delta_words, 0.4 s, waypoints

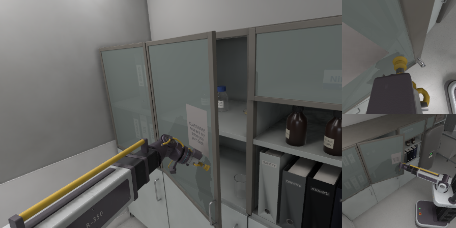R 100 465 746, 80 60 5, 3 4 -100, 40. Camera 1504, -3 30 95, 100 9 0

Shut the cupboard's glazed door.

R right 76 up 1 away 45 tipaway 3
